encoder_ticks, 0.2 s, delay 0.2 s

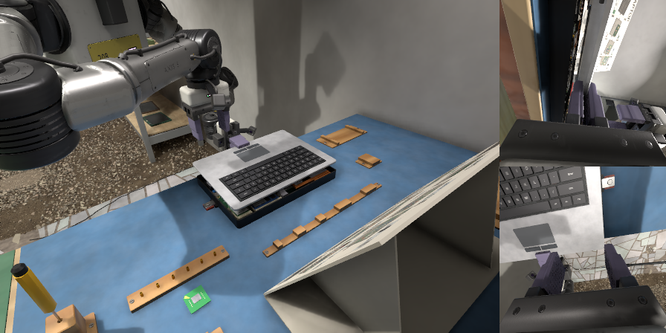R joints 74 43 -83 125 78 -93 122, 404 -151 152, 0 0 -100, -65 -76 0, 59. L joints 34 30 -84 110 -56 -39 6, 437 -33 45, 76 -65 -4, 3 -2 100, 5. Torso joints 295. Base. Camera 659 -672 406, -26 80 -54, 96 26 -7
2892,2538,1104,3475,2938,986,3434,59,2429,2388,1093,3295,1405,1607,2112,5,295,0,0,2048

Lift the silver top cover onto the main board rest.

2892,2538,1104,3475,2938,986,3435,59,2443,2477,1146,3255,1278,1707,2301,0,295,0,0,2048
